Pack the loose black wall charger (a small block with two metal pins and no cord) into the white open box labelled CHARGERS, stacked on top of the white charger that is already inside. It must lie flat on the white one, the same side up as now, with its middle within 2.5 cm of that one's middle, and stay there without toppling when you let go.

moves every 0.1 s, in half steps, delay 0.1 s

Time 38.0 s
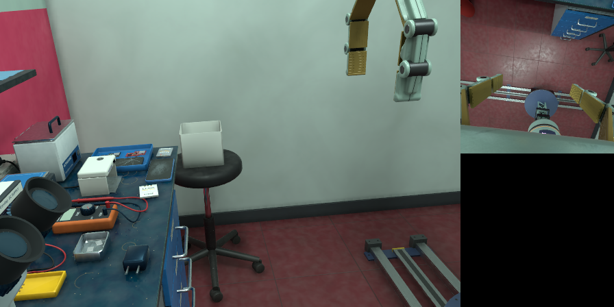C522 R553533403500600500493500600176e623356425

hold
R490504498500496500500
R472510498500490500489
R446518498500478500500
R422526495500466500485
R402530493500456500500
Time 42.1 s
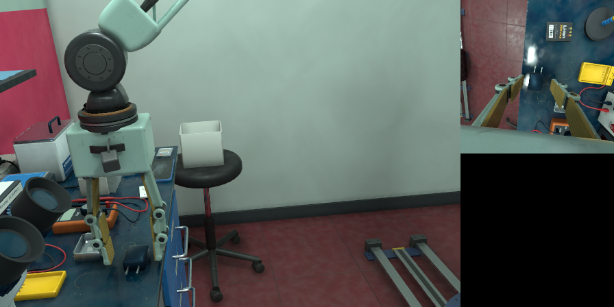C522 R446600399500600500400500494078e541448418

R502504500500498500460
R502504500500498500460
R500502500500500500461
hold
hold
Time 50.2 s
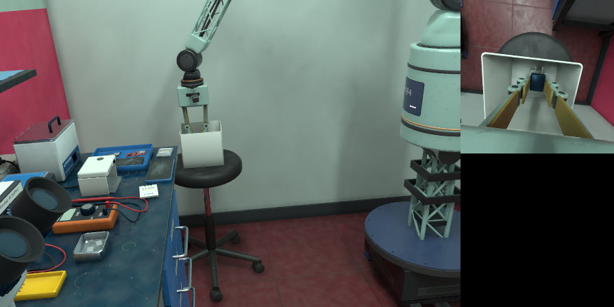C522 R457638632501600500400501495039e527460620

R500518500
hold
hold
hold
hold
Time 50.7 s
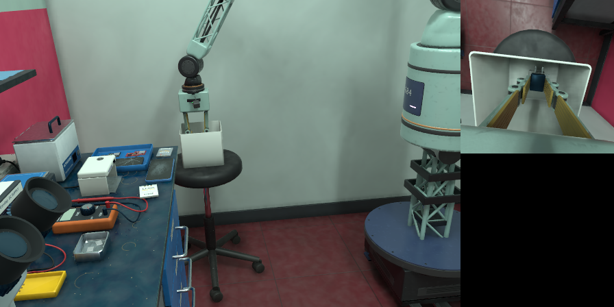C522 R457642632500600500400500495039e526463620

R500504500
R500510500
R500514500
R500512500
R500512500
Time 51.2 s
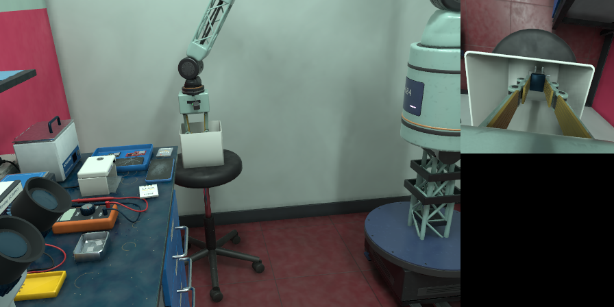C522 R457644632500600500400500495039e525465620

R500500498
hold
R502500500
hold
hold
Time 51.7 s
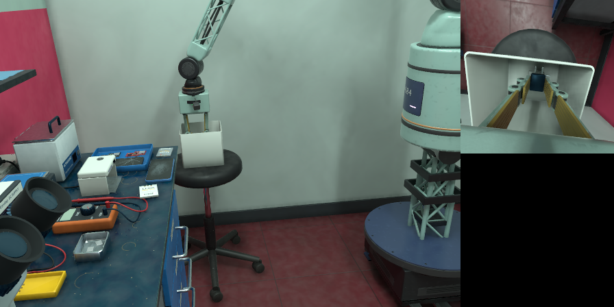C522 R457644632500600500400500495039e525464620

hold
R500500498500500500511
hold
hold
hold
hold
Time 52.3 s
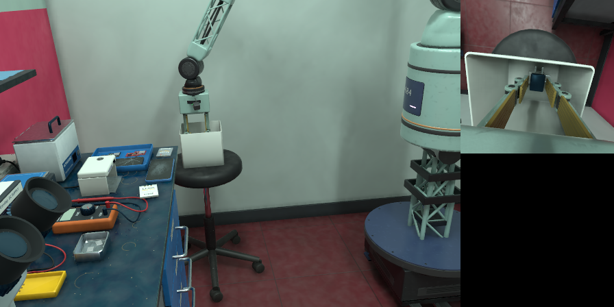C522 R457644632500600500400500495050e525464620

hold
R500492500
R500480500
R500462500
R500448500
R500428500
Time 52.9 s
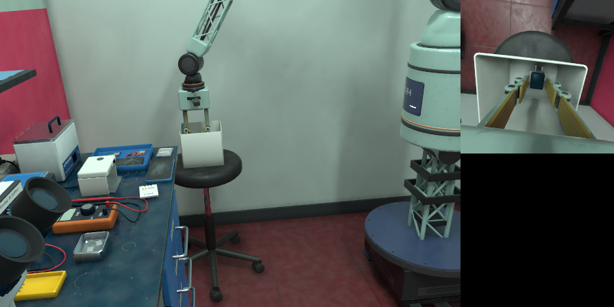C522 R457639632499600500400499495050e526461619

R500408500
R498392500
R500386500
R500386500500500496540
R502388500
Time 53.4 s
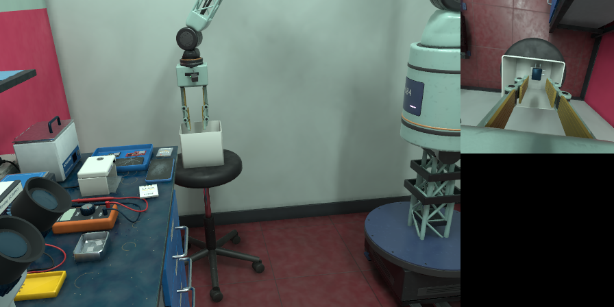C522 R457614632499600500400499495050e532442618

R500404500
R500424500
R498454500
R498482500
R500498500
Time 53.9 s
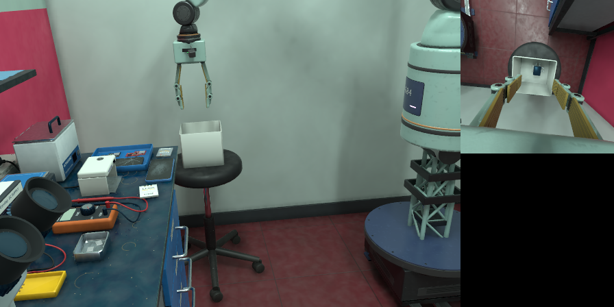C522 R457594632500600500400500495090e539427617

hold
hold
hold
hold
hold
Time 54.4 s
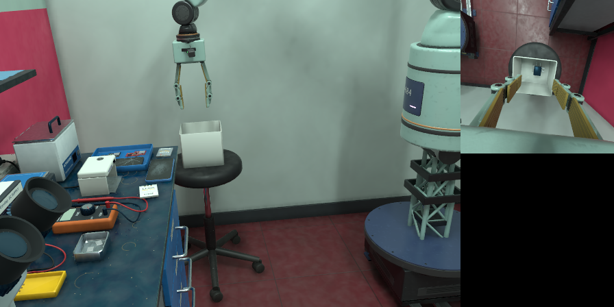C522 R457594632501600500400501495090e539427617

hold
hold
hold
hold
hold
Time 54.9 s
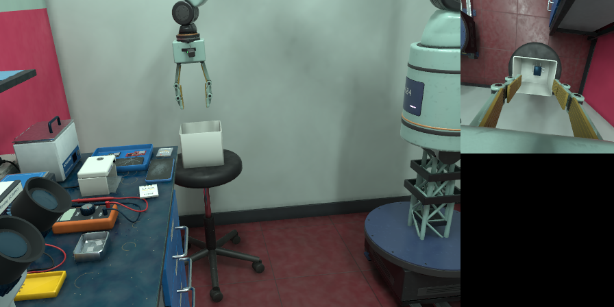C522 R457594632501600500400501495090e539427617

done
